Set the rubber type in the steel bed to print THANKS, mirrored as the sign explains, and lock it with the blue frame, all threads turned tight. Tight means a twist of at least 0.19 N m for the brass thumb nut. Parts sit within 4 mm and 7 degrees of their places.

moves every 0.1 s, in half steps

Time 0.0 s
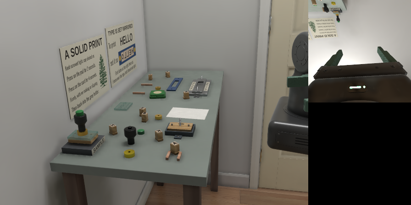C520 R561546381402507517483504402110e620457401

R499500504
B501497502
B502488506
R500498504 B505476512
B507465517
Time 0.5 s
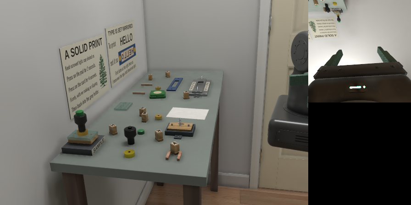C520 R564546384401507516485504401110e623457406

B509455522
B511448526
B513442530
B513439531
B513438532
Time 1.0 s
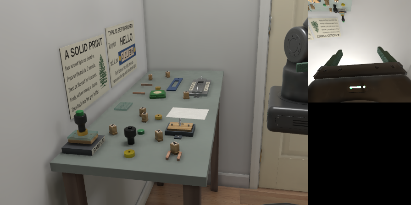C520 R581546410400507504496504400110e636457435

B513440531
B513443529
B511448526
B509456523
B507465518
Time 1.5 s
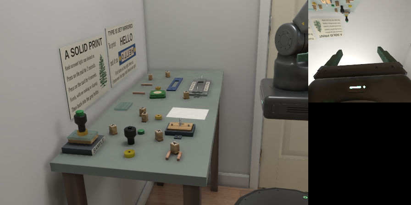C520 R594546434400507494507504400110e646457465

B505476513
B503487507
hold
hold
hold
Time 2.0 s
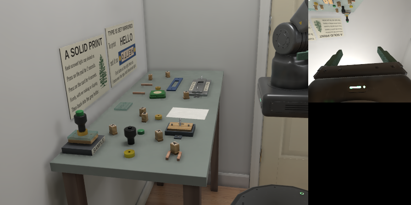C520 R595546438401507492508504400110e648457472

hold
hold
R496494505496500499500
R494486510493500497500
R485472520483502493500
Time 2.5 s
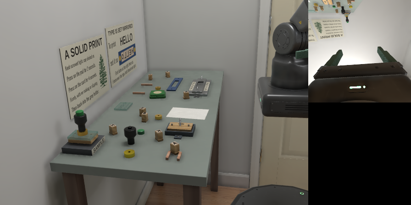C520 R594544439401508492508500400110e647456474

R477460532470504488500
R468460543457506483500
R459468553448508479500
R455480557444512478500
R455492559442514477500
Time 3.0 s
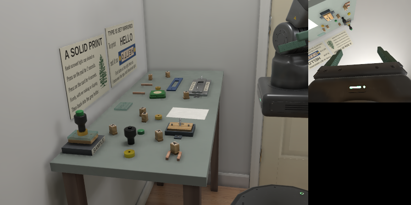C520 R586536450403521493498460408110e636443496

R456498560441516476500
R456500560442520477500
R455500559444522478500
R455500559445522476500
R455498559445524476500
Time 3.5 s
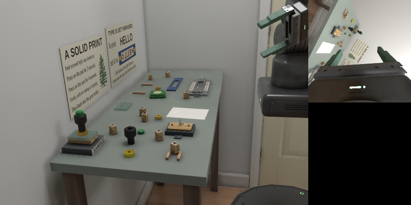C520 R572536468409541494467420450110e627438520

R456498560445528476500
R457500558447530477500
R457500558449532477500
R455500557451534478500
R455500559452536479500
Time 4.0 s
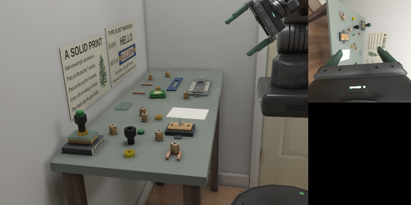C520 R559536484419558495442419507110e630438544

R457500558452538479500
R457498558454540480500
R455498557457542478500
R453500557457542478500
R455500557459544479500
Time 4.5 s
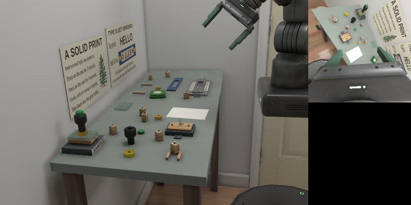C520 R547536500431572496441447561110e642439549

R455500557461548480500
R455500557463548479500
R455500557466550478500
R455500557468552478500
R455502557470552479500
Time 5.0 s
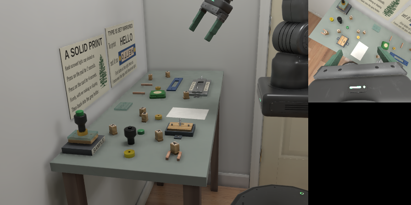C520 R535536516445584498473485595110e642438540

R456502556471554480500
R456502556474554479500
R456502556476554480500
R459502553478552480500
R467502545483544484500
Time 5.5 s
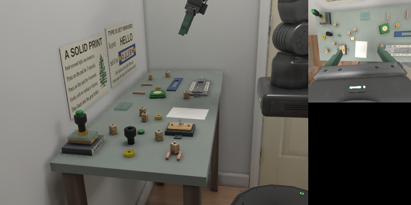C520 R523536531461592500523510597110e627437532

R476500533489534489500
R485498520494520493500
R494500509497510497500
R499500504
hold
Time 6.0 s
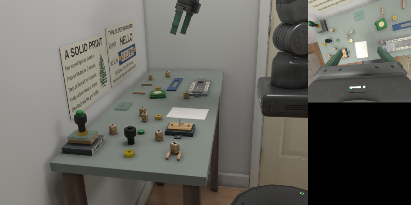C520 R520536535466594501537513592110e621437531

hold
hold
R500506500
R500516500e500516500
R502526501e502532501
R502536501e502540501
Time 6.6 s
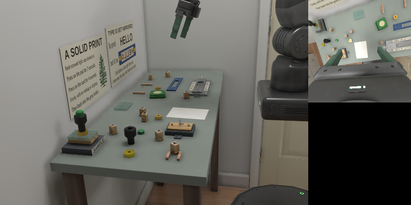C520 R520540535466594501536512592110e621440531

R500544500e498540499
R500550500e494542500
R502548501e496540499
R502540501e500540500
R502536501e502540501
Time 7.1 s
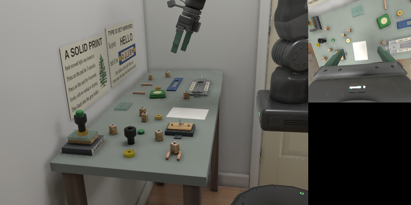C520 R520554535466594501536512592110e620452531

R500538500e500540500
R500540500e498540499
R500538500e500540500
R503538499e500540500
R503540499e500540500
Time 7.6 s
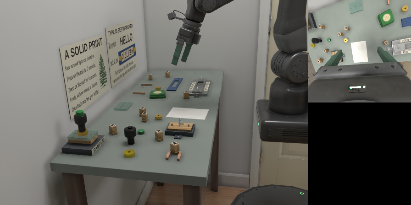C520 R520564535466594501536512592110e620463531

R500540500e500540500
R500538500e500540500
R502536501e502540501
R502536501e502540501
R500538500e500540500
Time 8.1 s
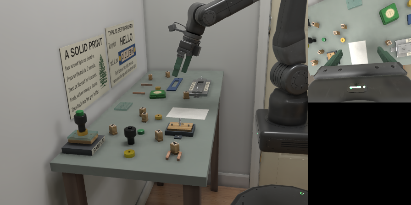C520 R520575535466594501536512592110e620474531

R500540500e498540499
R500536500e500540500
R502528501e506540500
R502518501e506530500
hold
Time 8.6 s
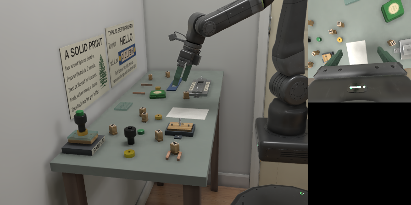C520 R520583535466594501536512592110e621484531

hold
hold
hold
hold
R496500499500500500460
R490500494502500501460
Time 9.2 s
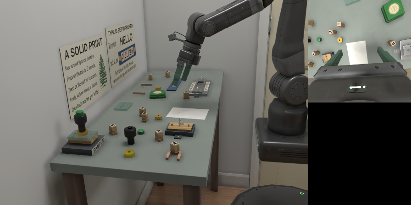C520 R519583535466594501536512592108e621484531

R477500482504498500460
R461500469504498500460
R438502456506496500465
R423504445508494501500
R415512438508494501500
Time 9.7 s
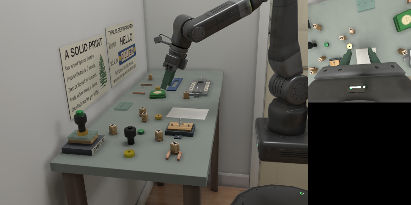C520 R504584523466594506533506594041e608486527

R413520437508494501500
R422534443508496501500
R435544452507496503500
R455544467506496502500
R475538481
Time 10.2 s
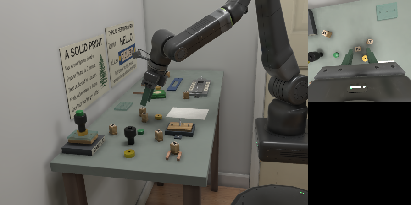C520 R486595510465593511530500596041e586493517

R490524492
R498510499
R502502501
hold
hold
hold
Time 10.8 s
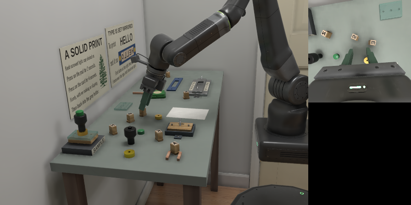C520 R485597509465593511529500596041e583495515

hold
hold
R504498501
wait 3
R499498502500504500500
R493498501500510500500
R480498503500522500500
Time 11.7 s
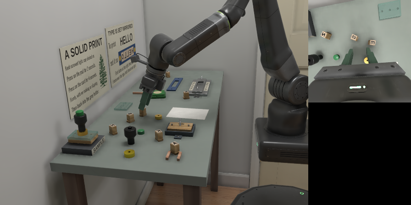C520 R484597509465593512533500594041e582495515

R467498502500536500500
R459502501500546500500
R456504502501548503500
R466514504501540503500
R480524503501526503500
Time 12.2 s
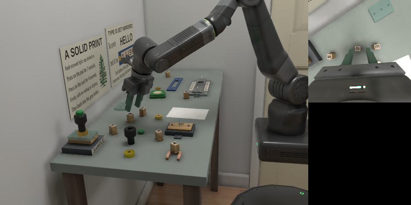C520 R474598510471593524564500577041e571502510

R490532503501512503500
R497532501500504500500
R502522501
R502510501500500500476
hold
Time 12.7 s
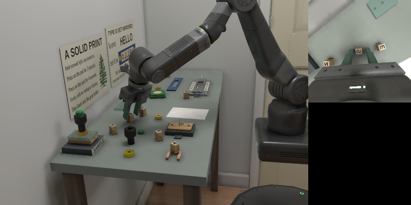C520 R472606510473592527571500571041e566506508

R502500501
hold
hold
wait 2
R502498501499500502496
hold
